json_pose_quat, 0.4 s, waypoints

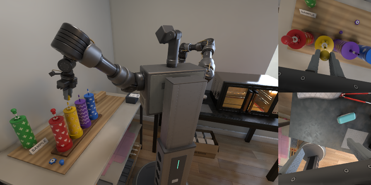R 564 -386 1114, 0 0 -100, 0 -100 0, 110. L 137 629 1175, 11 22 -97, 89 -46 -1, 24. Base. Camera -647 370 1532, 88 -21 -43, -24 -97 0
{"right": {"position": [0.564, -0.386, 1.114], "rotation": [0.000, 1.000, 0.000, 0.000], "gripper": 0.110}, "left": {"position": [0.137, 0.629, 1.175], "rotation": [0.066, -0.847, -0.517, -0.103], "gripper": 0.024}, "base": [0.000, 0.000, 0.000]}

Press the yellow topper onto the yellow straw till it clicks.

{"left": {"position": [0.142, 0.639, 1.169], "rotation": [0.066, -0.848, -0.516, -0.104], "gripper": 0.016}}
